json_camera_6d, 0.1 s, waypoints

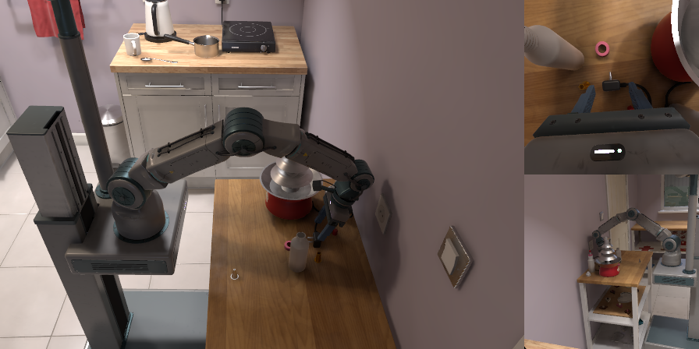R 179 164 1248, -38 72 58, -2 -63 78, 62. Base. Camera 975, 4 -78 -63
{"arm": {"position": [0.179, 0.164, 1.248], "rotation": [-0.924, -0.284, -0.255, -0.020, -0.631, 0.775], "gripper": 0.062}, "base": [0.000, 0.000, 0.000]}

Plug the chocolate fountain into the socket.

{"arm": {"position": [0.178, 0.175, 1.257], "rotation": [-0.927, -0.285, -0.243, -0.011, -0.628, 0.778], "gripper": 0.062}, "base": [0.000, 0.000, 0.001]}
